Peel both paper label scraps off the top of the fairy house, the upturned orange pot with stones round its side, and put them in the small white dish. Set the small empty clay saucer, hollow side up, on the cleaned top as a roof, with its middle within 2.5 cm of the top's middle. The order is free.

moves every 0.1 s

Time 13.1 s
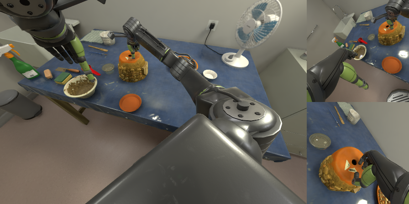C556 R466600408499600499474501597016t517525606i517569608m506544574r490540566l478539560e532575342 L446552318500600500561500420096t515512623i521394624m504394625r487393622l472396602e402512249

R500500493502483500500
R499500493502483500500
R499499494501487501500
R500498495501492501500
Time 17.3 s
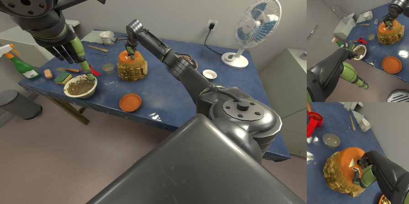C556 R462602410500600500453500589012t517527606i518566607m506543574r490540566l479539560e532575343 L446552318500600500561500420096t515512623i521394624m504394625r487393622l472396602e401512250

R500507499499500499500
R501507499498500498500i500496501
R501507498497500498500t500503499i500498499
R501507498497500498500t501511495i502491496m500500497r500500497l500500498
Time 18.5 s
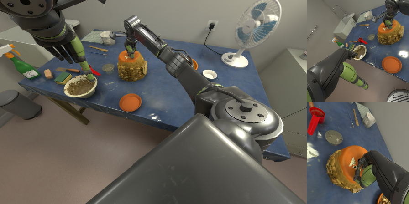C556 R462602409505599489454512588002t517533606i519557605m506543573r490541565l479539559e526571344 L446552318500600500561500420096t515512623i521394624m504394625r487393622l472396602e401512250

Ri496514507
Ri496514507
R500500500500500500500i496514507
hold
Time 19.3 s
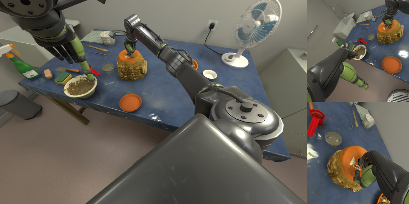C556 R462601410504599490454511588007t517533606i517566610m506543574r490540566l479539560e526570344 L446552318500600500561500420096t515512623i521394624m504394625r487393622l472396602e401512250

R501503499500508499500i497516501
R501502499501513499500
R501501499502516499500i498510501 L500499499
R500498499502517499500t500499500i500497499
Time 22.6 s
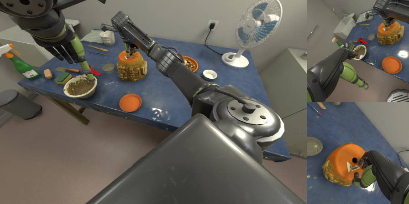C556 R462600407496598481517519597016t517525606i517568608m506543574r490540566l479539560e515567341 L446552318500600500561500420096t515512623i521394624m504394625r487393622l472396602e402512249

R500501498
R500501497499500500500
R500501495
R499500494
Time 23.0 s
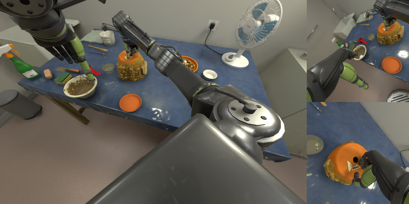C556 R462601406496597478517523596016t517525606i517569608m506543574r490540566l479539560e515566341 L446552318500600500561500420096t515512623i521394624m504394625r487393622l472396602e402512249

R499499493
R499499493
hold
hold
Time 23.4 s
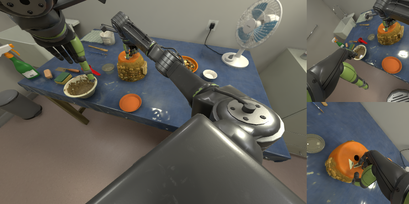C556 R462601404496597478517522596016t517525606i517569607m506543574r490540566l479539560e515567341 L446552318500600500561500420096t515512623i521394624m504394625r487393622l472396602e402512250

hold
R500499498
hold
R500500497
Ri500501501
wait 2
R501498501501500500500i499501501
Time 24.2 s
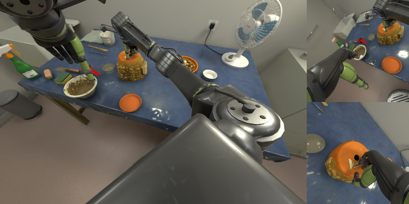C556 R462601404496598478517522596016t517525606i517569608m506543574r490540566l479539560e515567341 L446552318500600500561500420096t515512623i521394624m504394625r487393622l472396602e402512250

R502497503502500500500
R502498504502500500500
R502500503502500500500i500500499
R501501501i500499499
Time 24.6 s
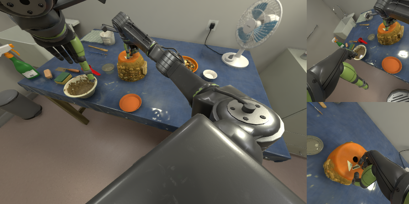C556 R463601406496598481517520597016t517525606i517569608m506543574r490540566l479539560e516567341 L446552318500600500561500420096t515512623i521394624m504394625r487393622l472396602e402512249

R501502499
R500502498
hold
R500501498
Ri500501501
hold
R500501496i500501502
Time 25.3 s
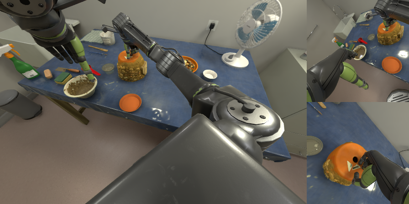C556 R463601407496598481517519597016t517525606i517568607m506543574r490540566l479539560e516568341 L446552318500600500561500420096t515512623i521394624m504394625r487393622l472396602e402512250

R499501493
R499501492
R499501492i499500501
R499502493
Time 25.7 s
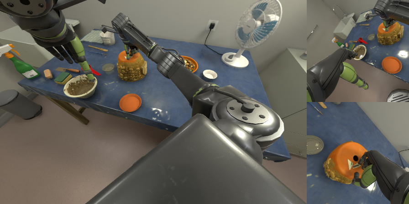C556 R462601405496598482517519597016t517525606i517570608m506543574r490540566l479539560e517569341 L446552318500600500561500420096t515512623i521394624m504394625r487393622l472396602e402512250

hold
hold
hold
R500499497501495500500
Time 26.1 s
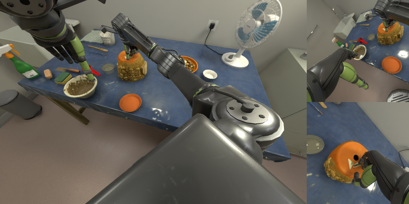C556 R462601405496598482517518597017t517525606i517570608m506543574r490540566l479539560e517569341 L446552318500600500561500420096t515512623i521394624m504394625r487393622l472396602e402512250

R499497497502489500500e509501503
R499495499503484500500i500499500
R499493501504482501500
R499495503504481501500
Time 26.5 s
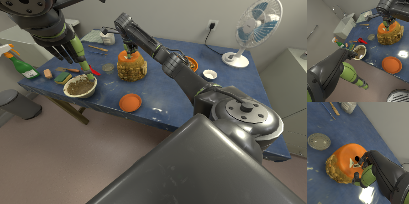C556 R462599405499599487493513599016t517525606i517569608m506543574r490540566l479539560e522570342 L446552318500600500561500420096t515512623i521394624m504394625r487393622l472396602e402512249

R498497504504481501500
R498498505504481501500
R498499505504482501500
R499501504504482501500
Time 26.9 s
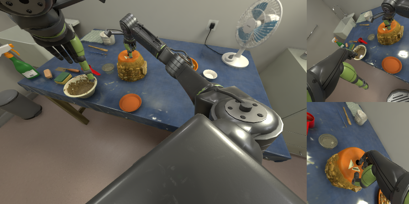C556 R461599408501600493466507594016t517525606i517569608m506543574r490540566l479539560e526571343 L446552318500600500561500420096t515512623i521394624m504394625r487393622l472396602e402512249

R500502503504482501500
R500502501504486501500
R500503499503491501500
R500505498
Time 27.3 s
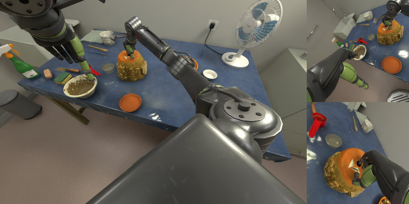C556 R461601409501600498449503586016t517525606i517569608m506543574r490540566l479539560e530573343 L446552318500600500561500420096t515512623i521394624m504394625r487393622l472396602e402512249

R500506498500498500500
R501504496
R503502493500500500500
R506501489t500499501
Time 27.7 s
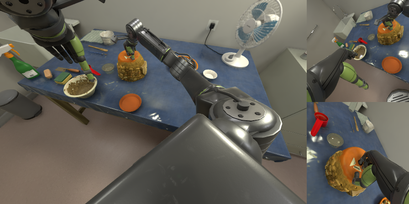C556 R462602408501600498448502585016t517526605i517571609m506543574r490540566l479539560e531575342 L446552318500600500561500420096t515512623i521394624m504394625r487393622l472396602e402512249

R509501487i500499499
R511501484t500498502
R512501482t500497502i501495498
R512501482t501500501i501495498
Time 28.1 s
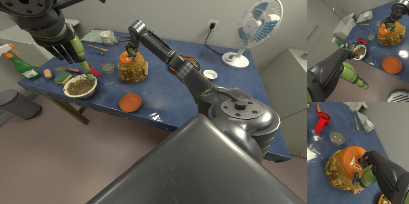C556 R466602402501600498448502585018t516525606i516574609m506543574r490540566l479539560e538578342 L446552318500600500561500420096t515512623i521394624m504394625r487393622l472396602e402512249

R511502483t501504499i501493497m500500498r500500498l500500498
R509502486t501507498i501490496m500500497r500500497l501500497
R508502489t501510497i502486495m500500497r500500497
R505501493t501509497i502485494m500500497r500500497l501501497
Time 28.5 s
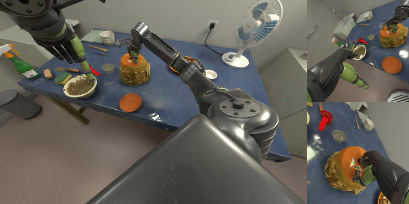C556 R469603398501600498448502585008t517534603i517569607m506543571r490540563l479539557e543580341 L446552318500600500561500420096t515512623i521394624m504394625r487393622l472396602e402512249

Rt501505499i502489496m500500497r500500497
Rt500501501i501494498m500500497r500500497l500500498
Rt500498502i500497500m500500497r500500497l500500498
Rt499486504i499506502m500500506r500500505l500499504
